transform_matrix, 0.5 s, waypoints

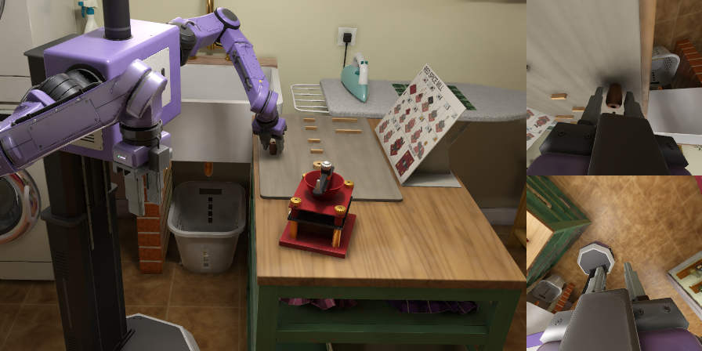R 352 -415 310, 0 0 -100, -20 -98 0, 36. L 314 429 39, 3 47 -88, -100 5 0, 40. Base. Camera 823 -1181 851, -28 83 -48, 94 34 4
right matrix: 0.980 -0.199 -0.001 0.352 -0.199 -0.980 0.003 -0.415 -0.002 -0.003 -1.000 0.310; gripper: 0.036
left matrix: -0.047 -0.998 0.028 0.314 -0.882 0.055 0.468 0.429 -0.469 -0.002 -0.883 0.039; gripper: 0.040
base: 0.000 0.000 0.000

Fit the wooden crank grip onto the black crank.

left matrix: -0.047 -0.998 0.028 0.314 -0.882 0.055 0.467 0.429 -0.468 -0.003 -0.884 0.039; gripper: 0.000
